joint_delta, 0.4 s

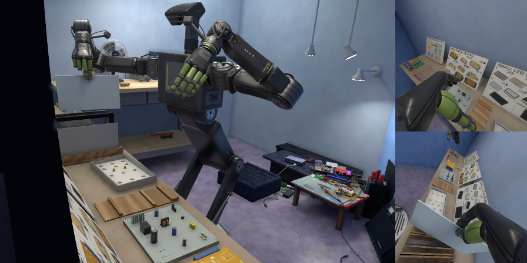R joints 85 63 -50 111 107 -88 -5, 407 -228 354, -3 -1 -100, 54 84 -3, 0, tips 15 41 124, 23 53 126, 7 53 124, -10 42 56, -22 42 51. L joints 65 77 -25 126 72 -93 91, 438 328 388, 35 -42 -84, -76 -65 1, 96, tips 15 12 123, 21 -106 124, 4 -106 125, -13 -107 122, -28 -104 102. Torso joints 410. Base. Camera 1064 946 513, -73 -62 -29, -66 75 5

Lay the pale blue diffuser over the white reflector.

R561426441576395507781500t503526488i497486494m498490495r500500500l501499501 L504497500499500496499500 T499 B500500500
